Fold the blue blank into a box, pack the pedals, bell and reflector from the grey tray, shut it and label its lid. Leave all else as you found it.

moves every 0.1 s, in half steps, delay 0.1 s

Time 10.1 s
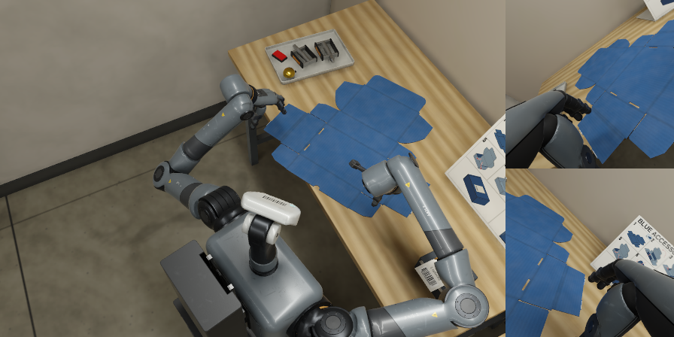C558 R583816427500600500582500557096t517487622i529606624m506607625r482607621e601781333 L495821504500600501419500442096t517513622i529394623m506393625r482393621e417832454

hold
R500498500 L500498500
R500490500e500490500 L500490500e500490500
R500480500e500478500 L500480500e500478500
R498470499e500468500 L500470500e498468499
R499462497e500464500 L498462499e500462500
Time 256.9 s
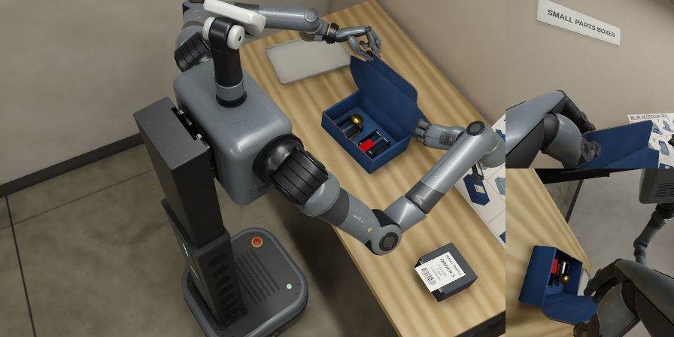C558 R615798464514564575402500519040t517518623i526575625m506575624r485576621e561784381 L578783532562553443423556469000t518465624i524447625m506451621r487460563e443758550

L483522498515498465500i499510496r500500497e488626409
L484528500515498465500e499614402
L486532501515498465500
L487534502515498465500t499485495r500499498
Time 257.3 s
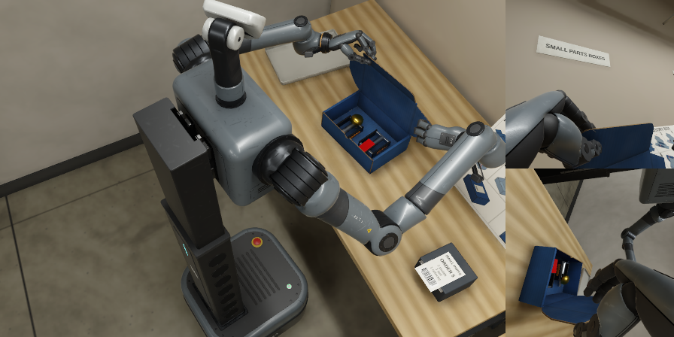C558 R615798464514564576402500519040t517518623i526575625m506575624r485576621e561784381 L575785529574542448440576476000t519463623i524446626m506451621r487460559e439782533

L489536503514500466500
L490538501514500466500
L493538501514498466500t499488495i499511495m500504498r500499499
L495538502514498466500
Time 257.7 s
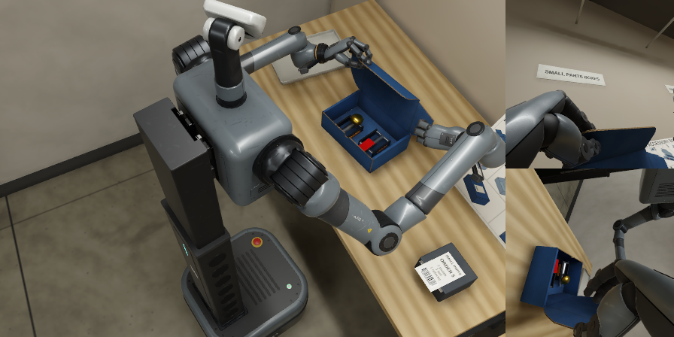C558 R615798464514564575402500519040t517518623i526575625m506575624r485576621e561784381 L573790529583527451461591485000t518462623i524447626m506449622r487459557e445796515

L497536501514500466500
L499536502514500466500i499508497r500499500e554504484
L502534501515500467500e556498496
L506532501515500467500t502486496i500505498m500507497e563492505
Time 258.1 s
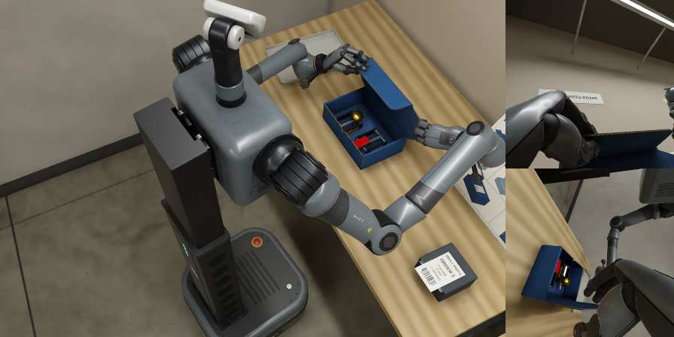C558 R615798464514564575402500519040t517518623i526575625m506575624r485576621e561784381 L572795529588510453486599494000t516463623i524450625m506448623r487458557e455799507

L508532502515500467500
L511534506515500467500
L512534504513500471500t503486495m500509495
L508522502508502481500
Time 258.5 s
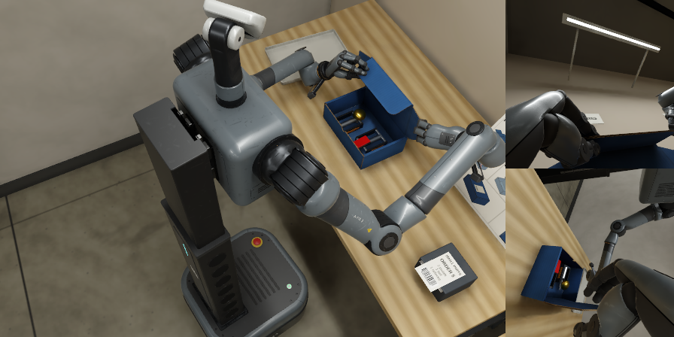C558 R615798464514564575402500519040t517518623i526575625m506575624r485576621e561784381 L573800529588492454511599505000t516463623i524450625m506446624r486457557e469796509

L504512500
hold
hold
L499498497497500510500t503489497i500501500m500508496
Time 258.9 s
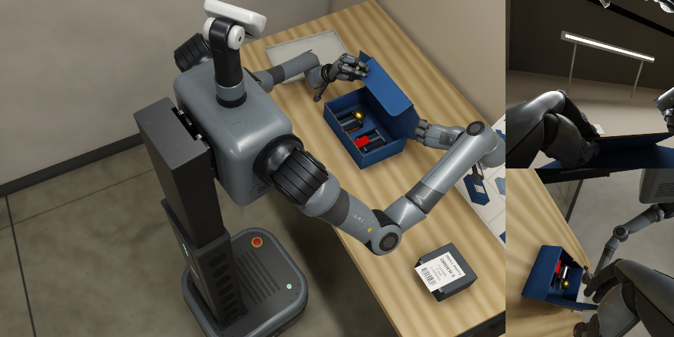C558 R615798464514564575402500519040t517518623i526575625m506575624r485576621e561784381 L574802530587486453520598508000t515463623i524450625m506446623r486457557e476792513

L499490497493500517500t501496499m500503499
L496484495492502519500t500501500i500499500m500499500
L494482494492502519500t500502500m500498500
L496480495492500519500t500502500i500499500m500498500
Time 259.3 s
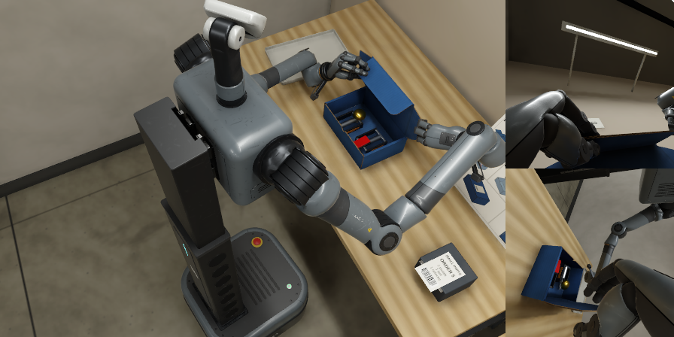C558 R616798464514564575402500519040t517518623i526575625m506575624r485576621e561784381 L573800530588492453512599505000t515464623i524449625m506445624r486457557e470796509

L495480497492500519500t500502500i500497501m500497500
L482478504491502520500t500505500i500495500m500494501r500501501e445508500
L466476513491502520500t501511500i502478500m500488501r500501505e434506505
L447472526490500522500t501515500i503474496m500484501r500501505e423502508
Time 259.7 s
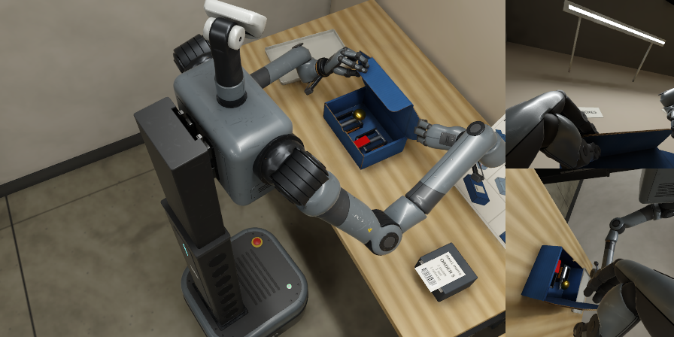C558 R616798464514564575402500519040t517518623i526575625m506575624r485576621e561784381 L571796529588502453497600499006t515467624i524447626m506442624r486457557e459799507

L439472533492500523500t501513500i503471495m500486500r500501505e420494514
L450480525505502521500t501507500i501486497m500492500r500501505e434486526
L469490515520506518500t501502500i500499501r500501505
L485496510528508515500i499506502
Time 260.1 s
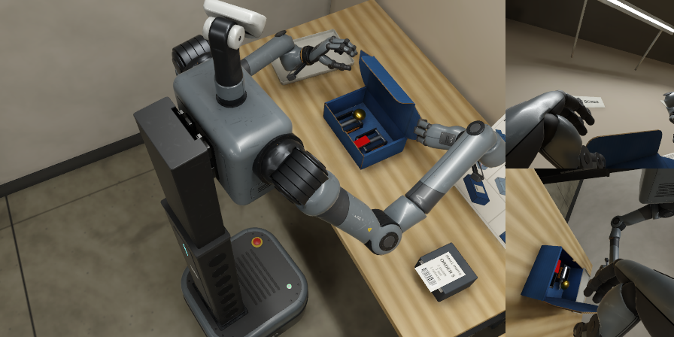C558 R615798465514564575402500519040t517518623i526575625m506575624r485576621e561784381 L560792535587516453481598497043t516482624i527418622m506425624r487459563e443798511

L493500508533508515500i499506502
L494500506535506515500
L493500505535506515500
L492500507534508514500
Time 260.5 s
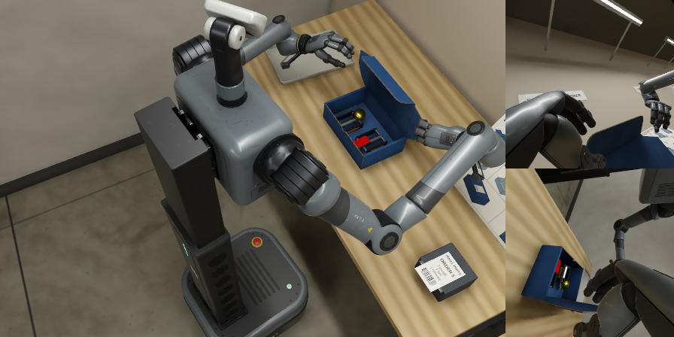C558 R616798465514564575402500519040t517518623i526575625m506575624r485576621e561784381 L558792537582536455470593521041t517482624i526424625m506425624r487460567e439793519

L493500505533508515500e486466543
L494502506534508516500e484464542
L495500504535508515500e488464539
L494502503535508515500
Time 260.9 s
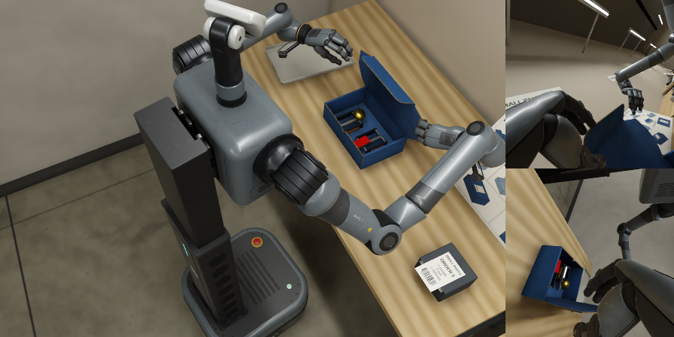C558 R616798464514564575402500519040t517518623i526575625m506575624r485576621e561784381 L556793539574555462463581545040t517482624i526425625m506425624r487460567e436786528

L493502505535508515500
L494502503534508514500
L494502503534508514500
L494502503534508514500
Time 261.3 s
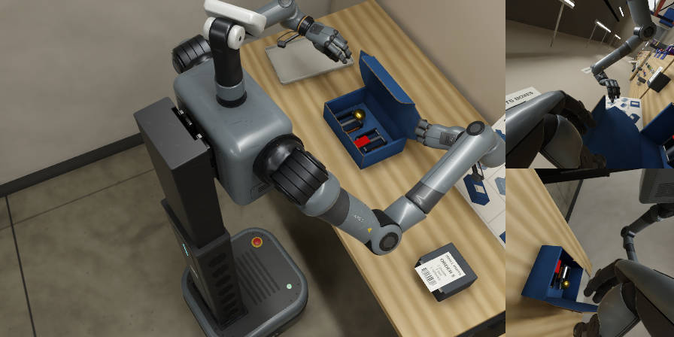C558 R616798464514564575402500519040t517518623i526575625m506575624r485576621e561784381 L554794541566571475459562566040t517482624i526425625m506425624r487460567e434779535

L494502506535508512500
L495504509533512506500
L496504512531516501500
L497506514529520493500
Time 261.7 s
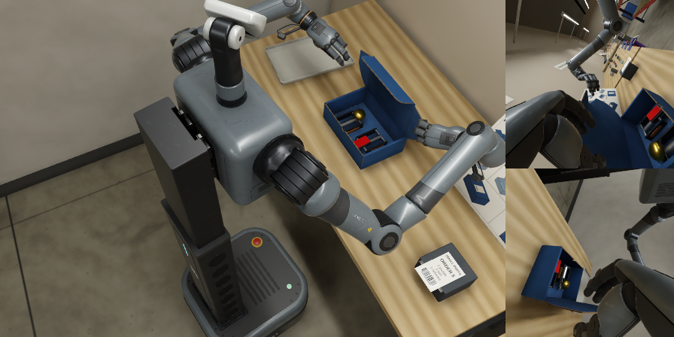C558 R616798464514564575402500519040t517518623i526575625m506575624r485576621e561784381 L552795543559580489460540582040t517482624i526425625m506425624r487460567e434773540

L498506517525524488500
L498506520522526485500
L499506522520528484500
L500506521518528483500
